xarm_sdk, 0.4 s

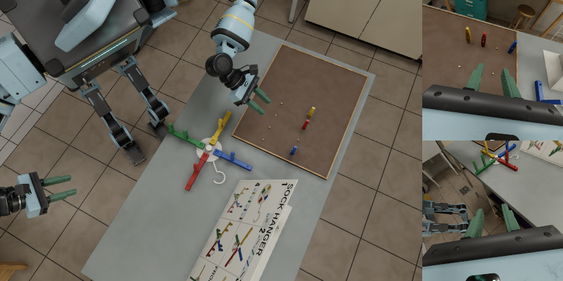R 458 -314 171, 11 81 -58, 99 -14 0, 37. L 595 325 114, 74 33 -58, 42 -91 1, 37. Base. Camera 919 -109 1058, -33 21 -92, 61 79 -4
right.set_servo_cartesian([457.8, -314.3, 170.9, 179.7, -54.6, 82.4])
right.set_gripper_position(287)
left.set_servo_cartesian([595.5, 325.4, 114.2, 179.2, -54.2, 25.2])
left.set_gripper_position(288)
base.move(0.0, 0.0, 0.0)

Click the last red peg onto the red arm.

right.set_servo_cartesian([457.8, -314.3, 171.1, 179.8, -54.6, 82.4])
left.set_servo_cartesian([656.1, 390.4, 86.1, 178.8, -55.6, 25.4])
